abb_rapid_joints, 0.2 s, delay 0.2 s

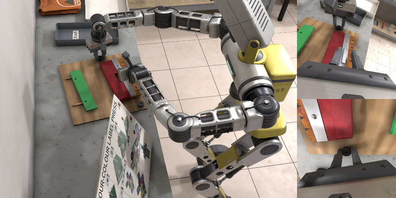R joints 79 33 -72 41 -105 91 -108, 593 -356 25, 0 0 -100, 91 41 0, 27. L joints 80 4 -90 77 -99 33 -1, 494 -209 89, 23 -78 -58, -96 -28 0, 30. Torso joints 323. Base. Camera 616 981 1314, -13 -63 -77, -99 14 5
T_ROB_R: MoveAbsJ [79.2,33.3,-72.4,41.3,-104.6,90.9,-108.0], vmax, fine, tool0;
T_ROB_R: g_MoveTo 26.7;
T_ROB_L: MoveAbsJ [80.2,3.8,-89.6,76.8,-99.0,33.3,-0.7], vmax, fine, tool0;
T_ROB_L: g_MoveTo 30.5;
Set_torso [323.4];
Set_base [0.0,0.0,0.0];

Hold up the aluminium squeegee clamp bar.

T_ROB_R: MoveAbsJ [79.1,33.3,-72.5,41.4,-104.6,90.8,-108.1], vmax, fine, tool0;
T_ROB_R: g_MoveTo 41.7;
T_ROB_L: MoveAbsJ [77.7,2.2,-90.5,73.9,-99.4,31.5,-2.7], vmax, fine, tool0;
T_ROB_L: g_MoveTo 27.5;
Set_base [0.1,0.1,0.0];
